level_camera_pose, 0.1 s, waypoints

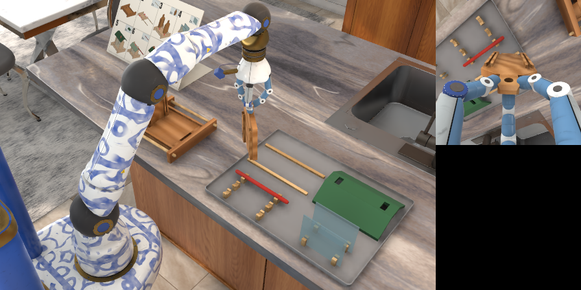R 90 778 1025, 2 100 -1, 27 1 96, 17, tips 0 -21 146, 17 12 145, -6 4 140. Base. Camera 1941, 0 67 74, 100 0 0
R522694506502600499527501596017t500500500i500500500m500500500 B500500500

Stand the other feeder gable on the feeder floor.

R504694518501600499560500580002t500526486i475473477m513493491 B500499500
